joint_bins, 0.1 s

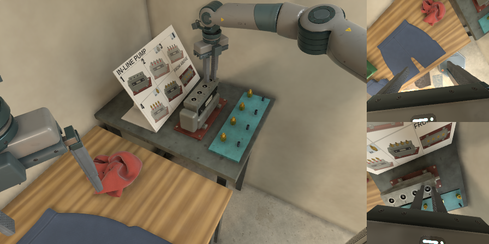R joints 97 8 -114 36 -67 82 -157, 818 -151 160, 0 0 -100, 4 -100 0, 24. L joints -2 122 17 118 125 -87 33, 411 437 394, 0 0 -100, 0 -100 0, 128. Torso joints 742. Base. Camera 150 325 752, 62 -31 -72, -50 -87 -5

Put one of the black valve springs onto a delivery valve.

132 133 128 142 127 127 131 48 128 128 128 128 128 128 128 255 128 128 128 128
